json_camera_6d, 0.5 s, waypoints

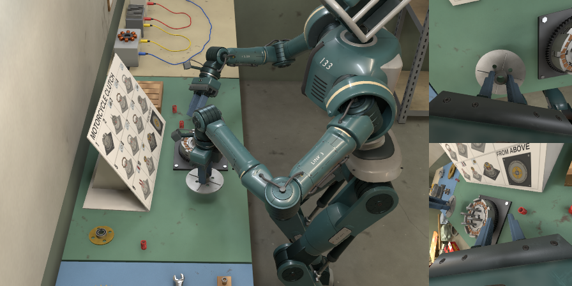R -68 -98 1958, -37 92 -14, -55 -10 83, 32. L -27 94 1706, -3 76 64, 42 -57 70, 26. Base. Camera 1236, 3 -77 -63
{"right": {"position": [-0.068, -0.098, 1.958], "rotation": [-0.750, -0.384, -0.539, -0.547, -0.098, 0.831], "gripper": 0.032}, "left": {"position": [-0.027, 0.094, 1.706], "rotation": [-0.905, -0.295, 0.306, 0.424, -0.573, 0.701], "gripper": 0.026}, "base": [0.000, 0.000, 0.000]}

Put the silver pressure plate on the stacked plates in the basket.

{"right": {"position": [-0.098, -0.107, 1.975], "rotation": [-0.517, -0.220, -0.827, -0.710, -0.429, 0.558], "gripper": 0.032}, "left": {"position": [-0.039, -0.038, 1.807], "rotation": [-0.749, -0.444, 0.492, 0.662, -0.474, 0.581], "gripper": 0.015}, "base": [0.000, 0.000, 0.000]}
